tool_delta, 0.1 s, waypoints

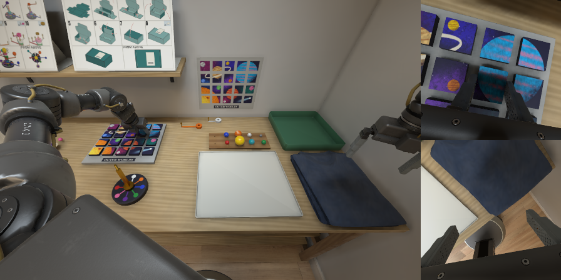R 462 338 279, 0 100 0, 88 0 -48, 110. L -383 565 674, 0 91 41, 100 0 1, 44. Base. Head 29 43. Camera 609, 0 68 73, 100 0 0

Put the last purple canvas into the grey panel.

R501500500 L497500507500500500497 B500500500 E497501
